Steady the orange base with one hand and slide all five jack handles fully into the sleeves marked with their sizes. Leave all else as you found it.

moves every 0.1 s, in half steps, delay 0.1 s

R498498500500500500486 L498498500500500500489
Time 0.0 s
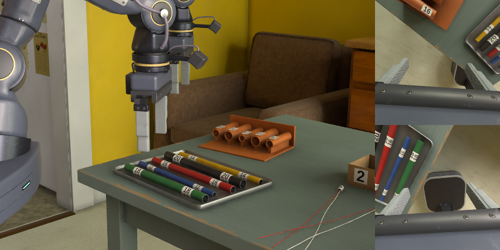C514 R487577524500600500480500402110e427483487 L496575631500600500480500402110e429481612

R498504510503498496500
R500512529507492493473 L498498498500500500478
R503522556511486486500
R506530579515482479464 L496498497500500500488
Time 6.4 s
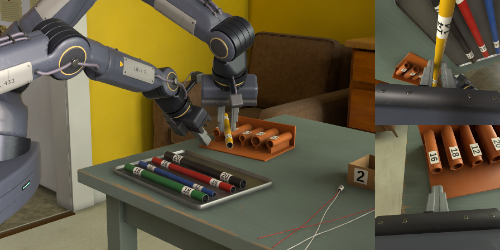C514 R513608625547573549572500431000e443537537 L524585573503587548400500505013e463497581

L518540522498556500500e496498538
L511532506498552502500
L507530504498546502500
L506536499500536502500
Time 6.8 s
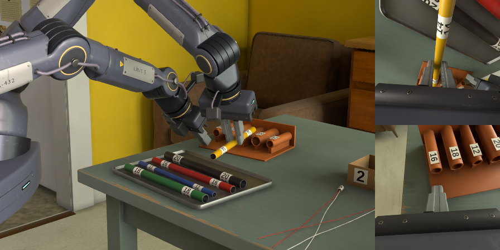C514 R513608625547573549572500431000e443537537 L528594579521588542410501544013e462496588

L505540503500522500500
L508530510502512500500
L513512517502504498500
L510502512
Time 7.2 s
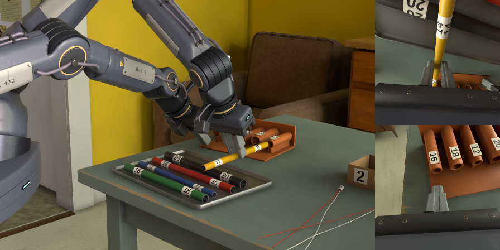C514 R513608625547573549572500431000e443537537 L530602580528588538420500560013e464498590

hold
L498498500
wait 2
L500496502500498500500
L503496505
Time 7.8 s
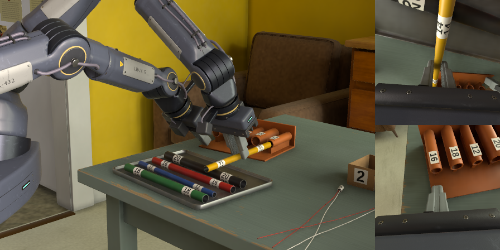C514 R513608625547573549572500431000e443537537 L532602582529588538420500560013e464499590

L505498507
L503500505
L503498505
L503498505
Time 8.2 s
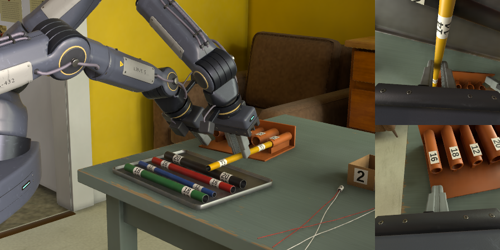C514 R513608625547573549572500431000e443537537 L533602583528588538420500560013e465499591

L501498504
hold
hold
hold
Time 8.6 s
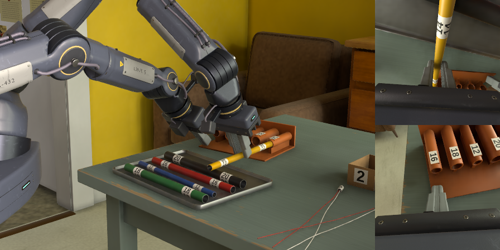C514 R513608625547573549572500431000e443537537 L533602584528588538420500560013e465500591

L506498509
L516498522
L524500533502500498500
L527500536
L529500539503500496500
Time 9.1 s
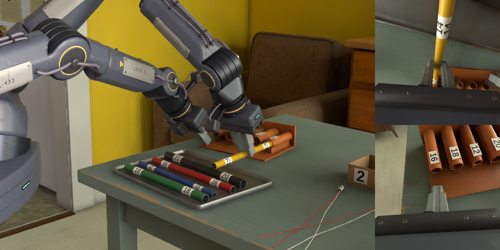C514 R513608625547573549572499431000e443537537 L536603588529588539420500560013e466501592

L527500538503500496500
L525498536
L524498533
L521498527
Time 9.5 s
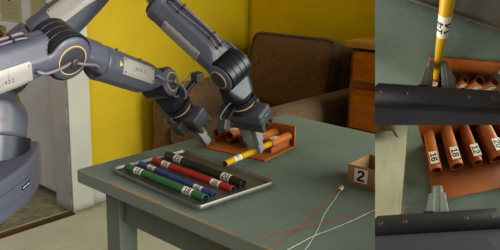C514 R513608625547573549572500431000e443537537 L542603596530587540420500560013e467504595

L514498521
L510496512
L505496507
L503498505
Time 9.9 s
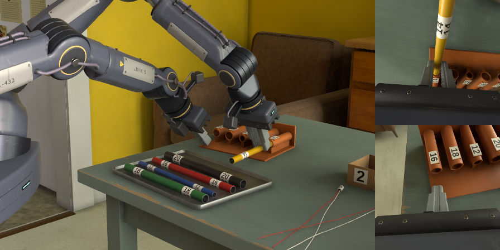C514 R513608625547573549572500431000e443537537 L546603601530587540420500560013e468506597

hold
hold
hold
L498498500500500500510
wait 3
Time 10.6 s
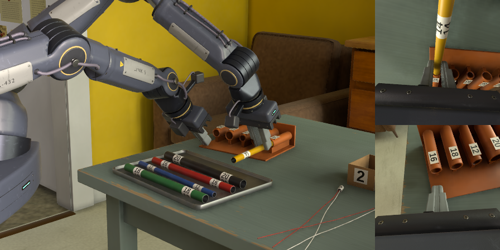C514 R514608625548573549572499431000e443537537 L546603602530587540419500559013e468506597

hold
hold
L498488498
L496472497
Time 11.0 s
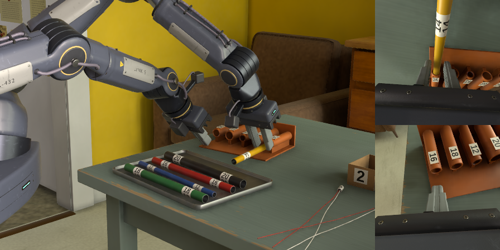C514 R514608625548573549572499431000e443537537 L546603602530587540419500559023e468506597

L488462489498488500500
L472470478494472501500
L458482465491458502500
L447488459491448504500
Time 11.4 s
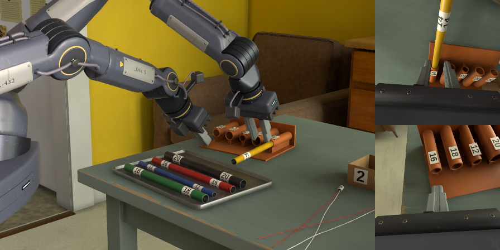C514 R514608625548573549572499431000e443537537 L545598601528587541416501555023e466503596

L446492456491444504507
L444494456493442505500
L442496455495440503500
L442498455499440504500
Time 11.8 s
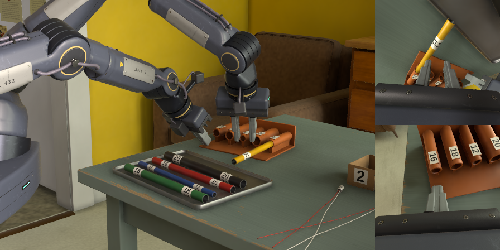C514 R514608625548573549572499431000e443537537 L533596591507591542401501515023e466502591

L444500456501442504500
L444502454503442505500e511512476
L446502456507444506500e511514478
L449504459509448504500
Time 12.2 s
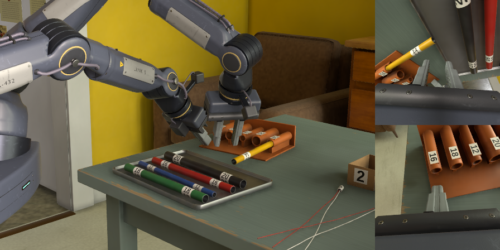C514 R514608625548573549572500431000e443537537 L521596582487590541404499472030e468502585

L456506464507456504500
L461508470507462504500
L472510478505472503500
L481514484506482501500
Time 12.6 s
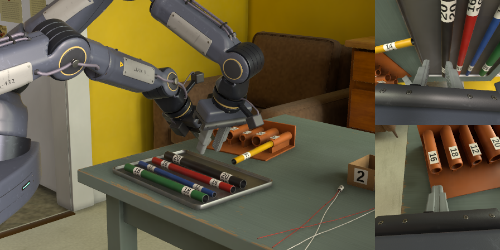C514 R514608625548573549572499431000e443537537 L512597574472588539418499442030e469504581

L487514491504490501500
hold
hold
hold
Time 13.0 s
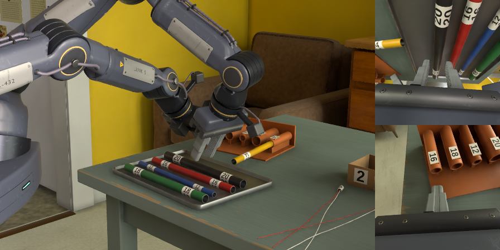C514 R514608625548573549572500431000e443537537 L510600572467586539424500435030e470506579

hold
hold
L500500500
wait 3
L498508498498498500500
L497518495
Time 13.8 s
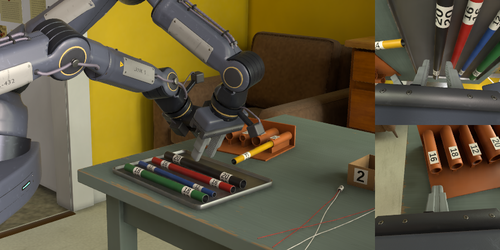C514 R514608625548573549572499431000e443537537 L510600572467586539424500435030e470506579

L496526497
L496528497
L498524500
L498518500
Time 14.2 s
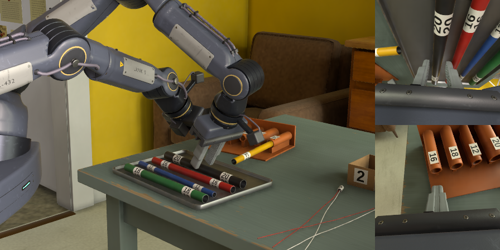C514 R514608625548573549572499431000e443537537 L510605572467587538424500435030e472508579

hold
hold
hold
L500500498500500500470
hold
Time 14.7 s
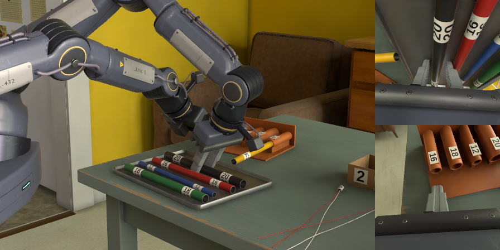C514 R514608625548573549572499431000e443537537 L509607572467587538424500435030e473510579

hold
L498498500
hold
hold
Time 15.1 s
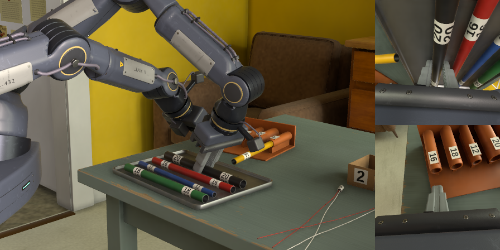C514 R514608625548573549572499431000e443537537 L510608572467587538424499435019e473510578

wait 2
L509486508500508498500
L519476518500516500500
L528476524500528500500
L529484526500538502500
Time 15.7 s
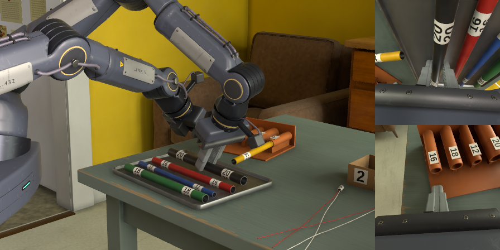C514 R514608625548573549572499431000e443537537 L512605574469587539421500439019e472509579

L528490524497550504500
L523492519497554504500
L519490516497556504500
L516484513499554504500
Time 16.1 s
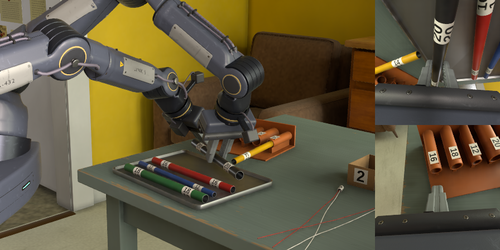C514 R514608625548573549572499431000e443537537 L518603579482587546405497468019e471507581

L514476513499554506500
L510470510498554508500
L506474509500554510500
L502484509500552510500
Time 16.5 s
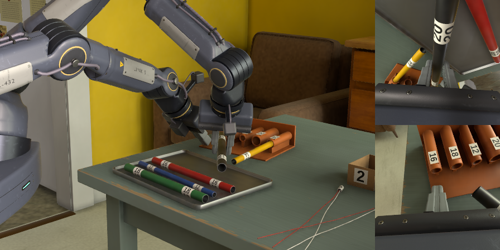C514 R514608625548573549572499431000e443537537 L521599582497587549401492508019e467502584

L500500508500550508500
L500514508502548509500
L502522509503540507500
L504522511503532505500
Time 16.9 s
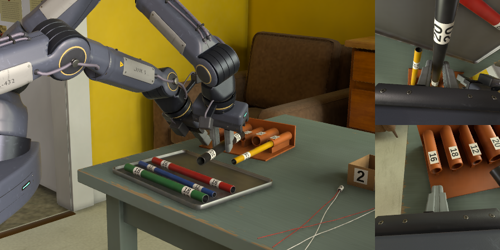C514 R514608625548573549572499431000e443537537 L522599584509587548411486543019e464499588

L509516516502522500500
L510508518502512498500
L507502514
L503500505500502500500
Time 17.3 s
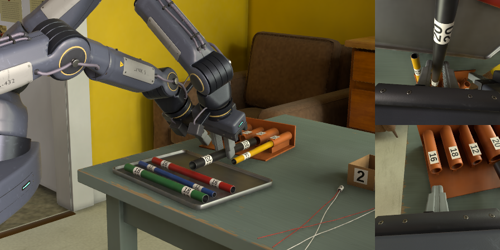C514 R514608625548573549572499431000e443537537 L523603587516587547420483558019e465499590

hold
hold
L500496500502500498500
L501496504
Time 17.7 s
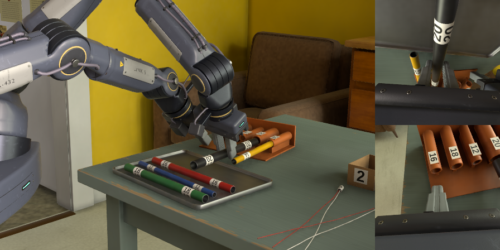C514 R514608625548573549572499431000e443537537 L524603588517587547421483559019e465500590

L501498504502500500500
L503498507
L503498505
L503498505
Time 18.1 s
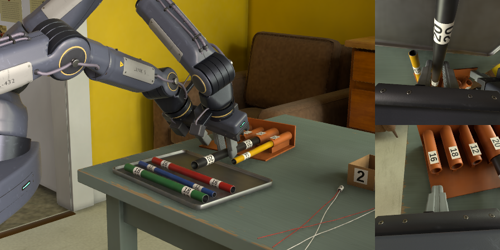C514 R514608625548573549572499431000e443537537 L525603589517586548421483558019e465500590

L502498502
hold
hold
L506498511
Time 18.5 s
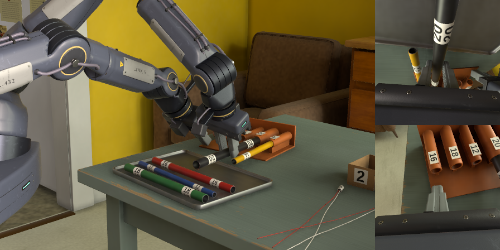C514 R514608625548573549572499431000e443537537 L525603590517586548421483558019e465500590

L516500524502500498500
L522500533
L527500536502500498500
L528498541
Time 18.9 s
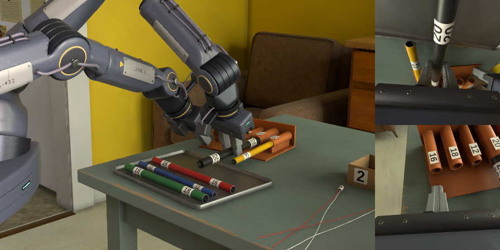C514 R514608625548573549572499431000e443537537 L528604594517586549421482558019e466501592

L528498541502500498500
L527498536
L524498533
L519496528
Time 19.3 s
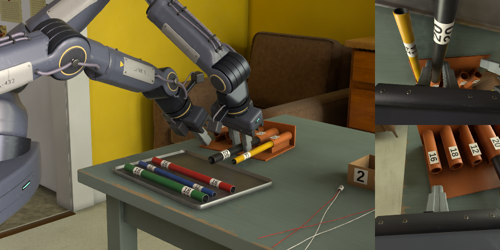C514 R514608625548573549572499431000e443537537 L535604602517585550421482558019e468504594

L514496521
L509496514
L505498507
hold
